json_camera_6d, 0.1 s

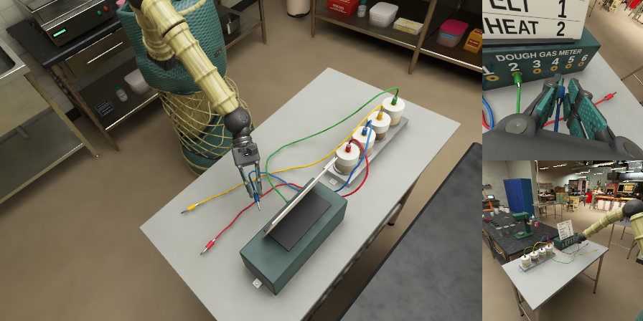R 44 96 988, 24 97 -1, -97 24 0, 14. Camera 968, -15 -59 -79
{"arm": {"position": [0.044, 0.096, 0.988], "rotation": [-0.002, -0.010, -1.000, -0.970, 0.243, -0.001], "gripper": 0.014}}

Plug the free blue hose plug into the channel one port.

{"arm": {"position": [0.065, 0.076, 1.009], "rotation": [0.067, -0.055, -0.996, -0.929, 0.360, -0.083], "gripper": 0.000}}
